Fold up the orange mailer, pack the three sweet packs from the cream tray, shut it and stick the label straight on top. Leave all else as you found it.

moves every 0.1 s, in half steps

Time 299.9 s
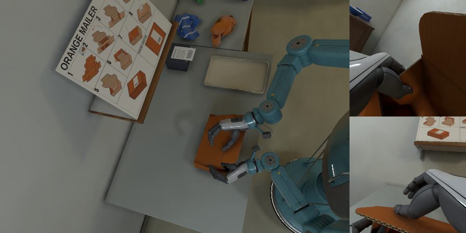C563 R495735327450568446413464535033t522524625i521572626m504572626e580712406 L487757312412517545547506588000t507461623i521449624m505449625e573747250

R496532502502500496500t479479498 Lt515463480
Rt478480497
Rt477480497 Lt516463480
Rt476481497
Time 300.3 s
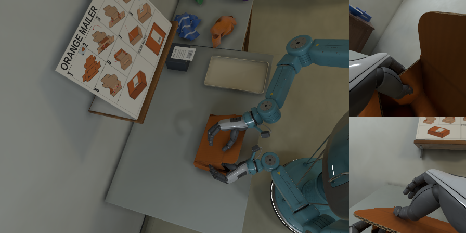C563 R495735326451568445413466535037t520520625i521572626m504572626e579712406 L487757312413517545547506588000t507461623i521449624m505449625e573747250

Rt476482497 Lt518462479
Rt476483497
Rt475483496 Lt513474489i499513494m500509495
R500532504 L496496498498504498500t503494499i500503499m500502499
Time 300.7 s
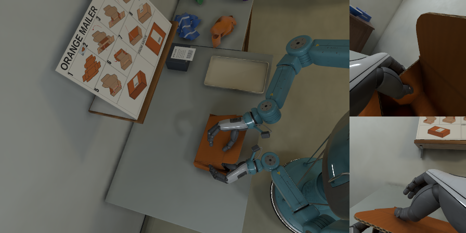C563 R495736326452569446413466535038t514519624i521572626m504572626e579712405 L487757312413517546547507588000t508462623i521449624m505449625e573747250

Rt475484496 L496496496t499501500i500499500m500499500
L498496494500506500500t499501499i500498500m500498500
Rt489493498 L504498490500506500500t500500499i500497500m500497500
Rt494498499 L522500485498506500500t501500499i500497500m500497500
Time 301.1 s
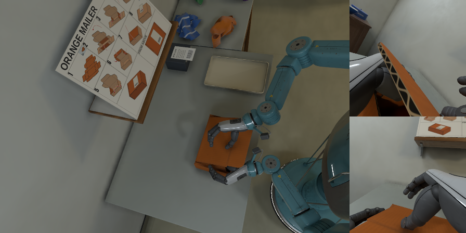C563 R495738327451569446413465535048t496509622i521572626m504572626e580713405 L487756310415517549551507586004t506466624i521447624m505447624e573747247

Rt500501500 L538500483496506500500t503503500i500493501m500491501e517504460
Rt504504501 L545500481496508500500t507503500
Rt507506502 L541500479496510502500t508503501i500495501
Rt509507502 L531498475494520504500t505501501i500497501
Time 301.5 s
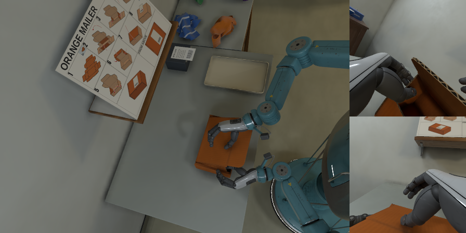C563 R495739327451569447413465534043t500514623i521572626m504572626e580713405 L496755307418518555557510582015t513470624i521440625m505439625e578748238

R502504498502500504500t510507501 L517496468490530504500t502499501m499499500
R510512494506500512500t513505501 L503496462486538506500t501498500
R518520492509500522500 L493496458486540506500i500499500
R520526493511500526500t506502500 L481490451486536506500t501496499e463446399
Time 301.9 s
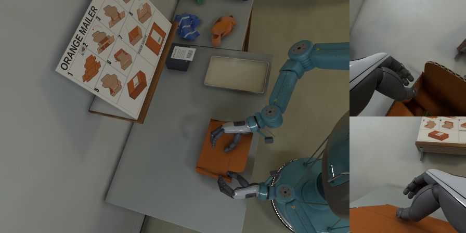C563 R497741326444566450417454532034t516523624i521572626m504572626e583718404 L498754299435522573576519562018t515471625i521439626m504439625e575742218

R520530493511500526500t502500500 L473484445488530506500e466442409
R518534492511500526500 L468480441492522504500t501494499e488452426
R518534492511500528500t497496501 L466478439494518502500e506462440
R516536492511500528500 L466476441494518504500t501493499e511466450
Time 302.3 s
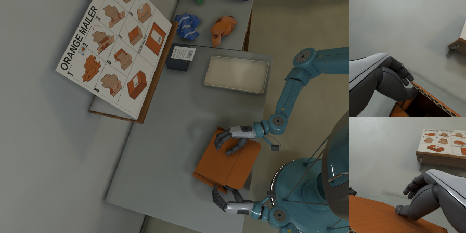C563 R500746325431557455428436528032t519525624i521572626m504572626e589726401 L492751288448526581585525547019t515472625i521438626m504439625e572732201

R516538494511500526500t495494501 L467478447494514504500t501492498e511470460
R514540496511500526500t494493500 L479486465t502490498e507484478
R514542496511498524500t492489500 Lt504488497e502494492
R508532498t491487500 L492494494502500500500t505487497
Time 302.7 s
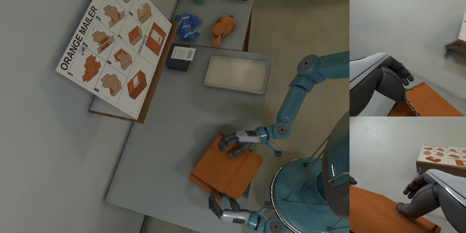C563 R503750323422547458441423524025t520532623i521572626m504572626e593732397 L490749283452527583587527542020t513473625i521438626m504439625e574729197

Rt489483501 Lt505486497
Rt489480501 Lt505487497
R500518502502500500500t488477501 Lt505487497
Rt488475501 Lt505487497
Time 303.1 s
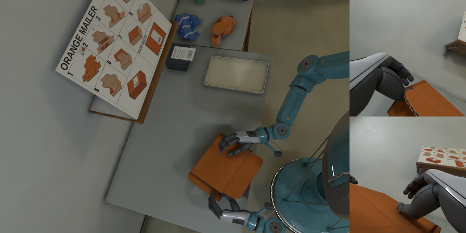C563 R502750323422546458442422523026t518531622i521572626m504572626e594732396 L490749283453527584587527541018t514471625i521438626m504439625e574729196

Rt488474501 Lt505486496
R500522502t488472501 L492496494
R498524500t487471501 L490506492t505485496e510508506
R496526498t487469500 L486514490e522520515
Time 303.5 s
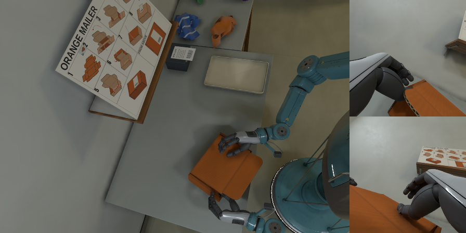C563 R502750323422545458442422524028t517529623i521572626m504572626e593732396 L489751283453527584587526541016t515470625i521438626m504439625e575729197

R496526496t487468500 L486518488e531528523
R496528496t487467499 L486520488e541534531
R498530496t487468498 L486520490t504485496e547540543
R498530496t487468498 L488520490t503485495e545536545
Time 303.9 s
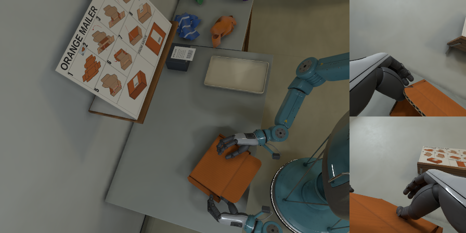C563 R500750321421545458442422524033t515524624i521572626m504572626e592732394 L488756281453526584588526540015t516468625i521438626m504439625e584736204

R502532498t487468497 L490512492e525522529
hold
Rt488470497 L492498494
Rt488471497 Lt502487496
Rt489473497
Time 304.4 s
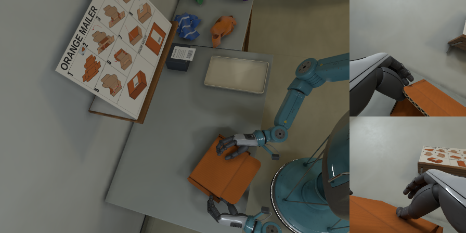C563 R500750321421545458442422524034t515524625i521572626m504572626e592733393 L488757281453527584588526540014t516467624i521438626m504439625e587739207

Rt489474497 Lt501488496
Rt489475497
Rt489477497
Rt490478497
Rt490479498 Lt501488496
Rt490480498
Rt490480499
Rt490480499 Lt501488496
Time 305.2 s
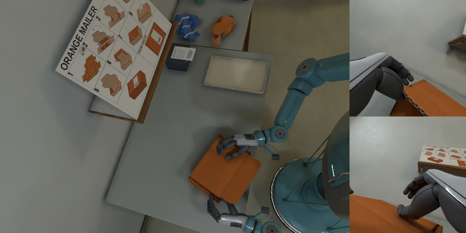C563 R500751321422546458442422524028t516529622i521572626m504572626e592733393 L488757281453526584588526541014t516468624i521438626m504439625e587739207

Rt490480499
R504522504t490480499
R504516504 L492500494
R504510506 L494502496e508506512
R504510516 L500500504500492500500e513512520
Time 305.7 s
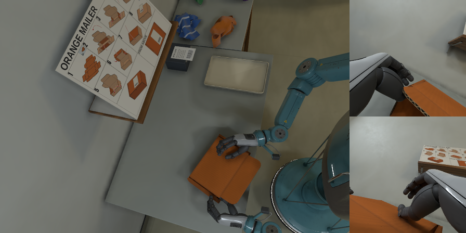C563 R500751321422546458441423524030t515527621i521572626m504572626e592732394 L488757281453526584588526541014t516468624i521438626m504439625e588740208

R503512526 L506500514500488500500e515514526
R503516534t492485500 L509500522498486500500t500490497e521518535
R501516538 L513500526498484500500t500491497e529522547
R499516542t492487500 L515502530500482500500e534524555
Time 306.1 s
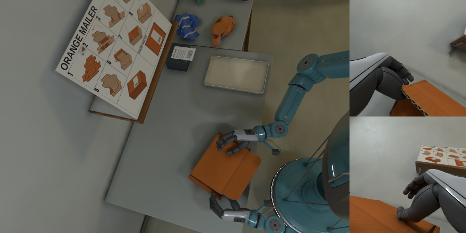C563 R501750326422546458441423524034t515523622i521572626m504572626e593731398 L490757285447527581584526547013t516466624i521438626m504439625e593743215

R499516542t493488500 L515500532500480500500t500492498e530522557
R499516544t493489499 L517500534498480500500t499492498
R497516544t493490499 L517500536498480500500
R497516544 L519500539500480500500t499492498e515512548
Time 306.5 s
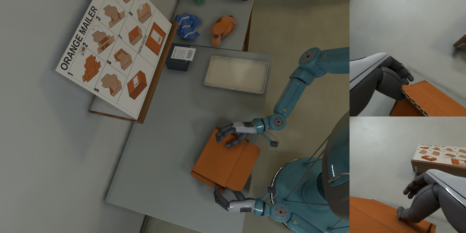C563 R500750334422547458441423523033t515524621i521572626m504572626e596728403 L494757291438526574579527556013t515467624i521438626m504439625e599747225

R497516544t493490500 L519500541500480500500e505508538
R497516542t494490501 L517500540500480498500t500493498e497508536
R497516542 L517500540498482498500e495508536
R497514538t495491501 L515500538498482500500t500494498e491508536
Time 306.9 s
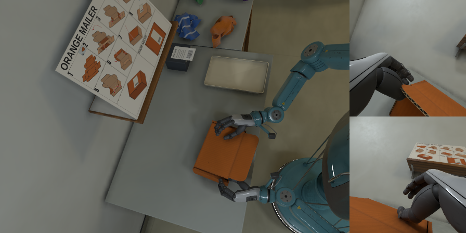C563 R500750343422547458441423523033t514524622i521572626m504572626e598726408 L499757298431526567572526564013t515466624i521438626m504439625e599748231

R497514536t495490501 L515500536500482500500t500495498e489506536
R499512532t496490501 L513500534500484498500e491506538
R499512528t496489501 L511500530498486498500t500495498e495506538
R500512518 L505500520t501496498
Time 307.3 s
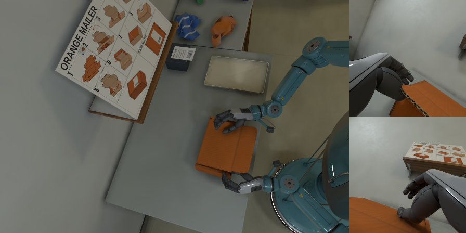C563 R499750349422547458441422523034t513523622i521572626m504572626e599724411 L502757304425526561566526570013t515466624i521438626m504439625e597749236

Rt497489502 L500498512500494500500
Rt497489502 L496500506
Rt498490502
R498510500t498488501i500502500m500502500 Lt501496499
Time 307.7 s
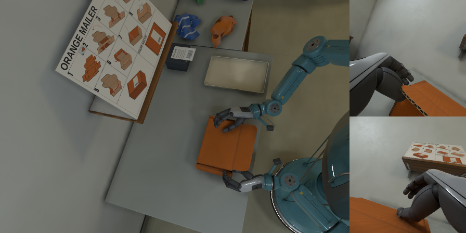C563 R499751350422547458441422523034t514523624i521572626m504572626e600723411 L502757305424526560566526571014t515467624i521438626m504439625e597749237

R494492502496500490500t498481500i500507500m500507500
R488468502493500478500t499473499i500512500m500512500 Lt501496499
R482444494489500468500t500467497i500516500m500516500e473452525 Lt500496499
R476434483485500462500t501468495i500517500m500517500e451432525
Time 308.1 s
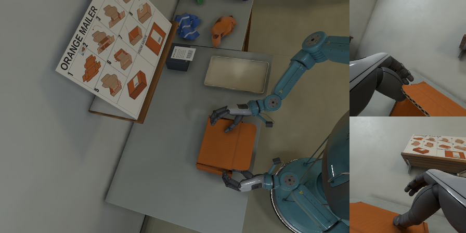C563 R497745350429555456431433527070t513499624i521584626m504584626e597718415 L502757306424526560565527571014t516467624i521438626m504439625e597749237

R471432475485498458500t502491499e437418518 L498494498510496496500t499497499e494500500
R471434471483498456500t502507502e432410510 L496484496524498495500e484500488
R473436465483498456500t501513503 L494476498524496497500e486500498
R477438459483496456500t501509502 L492470502516490500500t499498500e494502518
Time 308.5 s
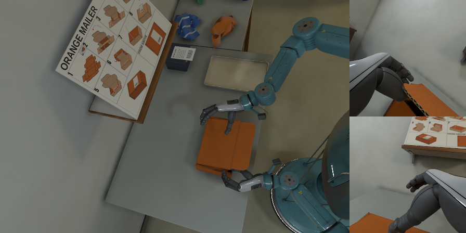C563 R492731343449569448414460532087t515494624i521595626m504595626e583700417 L501754305424520562565516575013t515466623i521438626m504439625e595749236

R487446452485496460500 L488468506508486502500
R500456444489498468500 L486468506506486502500
R508468438491498476500t500501500 L484470508508488502500t499500500
R512474438491498480500 L482472508508488502500
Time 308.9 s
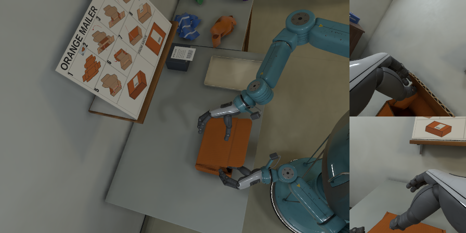C563 R492721331468574441407485532083t515498625i521595626m504595626e573687412 L498747306418515555557512581013t515466624i521438626m504439625e594750243

R509484458 L482476508506488502500e483500532
R504494484498500496500 L484480508504490500500t500501501e477500523
R502498498 L488496508502494500500t501501501e474500509
L494518506t501501501e480498499
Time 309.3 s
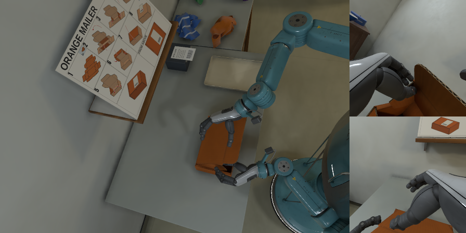C563 R494719326472574439406491532082t515498625i521595626m504595626e570685409 L495743308414513550551510586014t514467624i521438626m504439625e589750248

L496532502500498500500t501501500e488498498
L498534500
L498534502502500500500
L498532504502500502500
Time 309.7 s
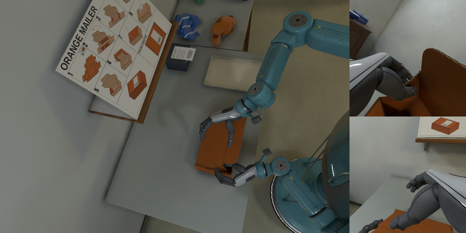C563 R494719326472574439406491532082t515498625i521595626m504595626e570685409 L494750308414512549550509586014t515468624i521438626m504439625e588750248

L498532502
L498532502500498500500
L498522502
hold
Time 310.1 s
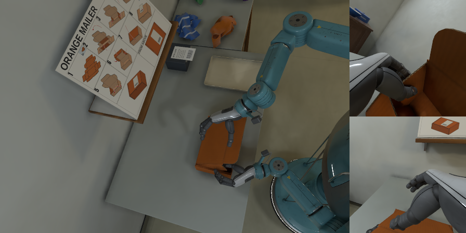C563 R494719326472574439406491532082t515498625i521595626m504595626e570685409 L493756308413511548549509587014t515468624i521438626m504439625e587749249

L500502500
hold
R500502500t500501500m500499500 Lt500498500i500503500m500502500
R506506498t500504500i500494500m500496500 L496500498t500495500i500506500m500505500
R512510494i500491500 L494498498500498500500t500495500i500506500m500505500
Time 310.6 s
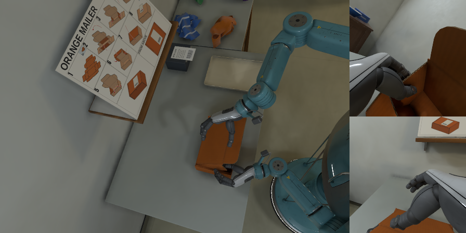C563 R495720326472574439406491532077t515501625i521592626m504593626e570686409 L493756308413511548549509587008t515465625i521442626m504442626e587749249

R516514492500498500500t500504500i500497500m500496500 Lt500495500i500507500m500506500
R516516492t500504500i500497500m500495500 L498498500t500495500i500507500m500506500
R516516492m500495500 L498498500t500495500m500506500
R516516492t500501500i500501500m500500499e502506500 Lt501489496i500509496m501503498
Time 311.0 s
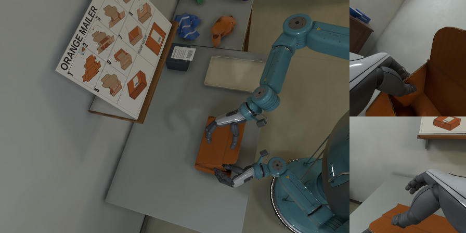C563 R498723324472574438406491531068t515505625i521588626m504588626e571688409 L492756308413511547548509587000t515462625i521447626m504448626e586749249

R516516492t500511500i500494500m500497499 L500500502t503475488i499517491m501506495
R518516492t500502500i500499500m500499500 L500502502t506463479i498525486m501510493
R518516494t500507500i500495500m500496500 L500502500500500502500t505463479
R516518494t500496500i500502500m500500501 Li493525487
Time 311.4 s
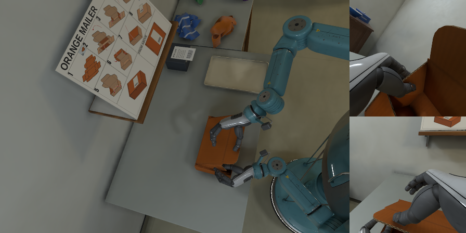C563 R502726323472574438406491531059t516511625i521585626m504586625e572691410 L492756308412511547548509587000t515460624i521448625m504449624e586749250

R518526494m500501500 Li497526486
R520534493t499494499
R516540492
R510546496t497495499
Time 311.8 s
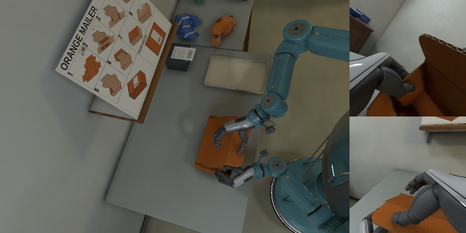C563 R505733322472574438405491531064t518508624i521587626m504587625e573695409 L493756308412511547548509587000t514460624i521448625m504449624e586749250

R506536498t496495500e504516498
R502520498
Rt494496500
Rt494496500
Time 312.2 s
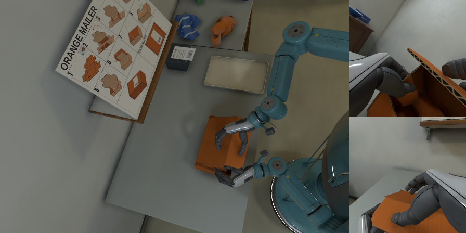C563 R505736322473574438405491532065t518507624i521587626m504587625e574697409 L493756308412510547548509587000t514460624i521448625m504449624e586749249

Rt495499500m500498500
R502520498506504512500t497507500i500495500m500493500 L498500500500506500500
R504536494511508528500t498511500i500490500m500488500 L498500498500512500500t507463479m501509496
R498536494513508534500t498511500i500490500m500488500 L498498498496518502500
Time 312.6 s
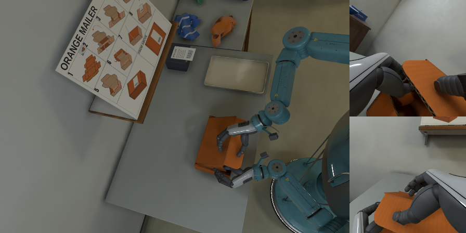C563 R505739321465573442408482533055t517511625i521582626m504580625e575703408 L492756308414510550551509585000t514460624i521448625m505449624e586749247

R490526500513504532500t498510500i500490500m500495500 L500496498492520506500
R484516506511502526500t498503500m500501500e508526490 L500490498488516512500e497500472
R482508508509502522500t498503500e502514492 L500486500486510514500
R480498507508500518500t498504500 L498484500488506514500
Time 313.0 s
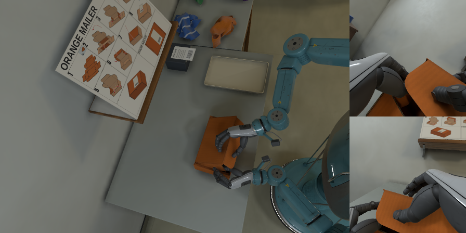C563 R502741322449568448414462533046t517514625i521572626m504578625e577709405 L492755308419509558558519579000t515461624i521448626m506449624e585749242

R480492507506500514500t498505499i500496499m500498500 L498484502490504514500
R480492509504502512500t498508499i500494499m500496500 L500486502492504510500
R480492509504502508500 L500488500
R478494509500502498500m500498499 L500490500
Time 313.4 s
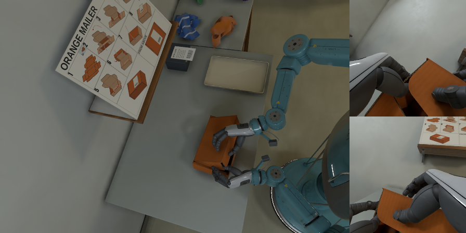C563 R499740323445566449417455532042t517514625i521567625m504575625e577709405 L490752309419507558558527577000t516461624i521448626m506449624e583749241

R476496509494500486500 L502494500
R482496508494500486500 L502496500
hold
Rt499508499
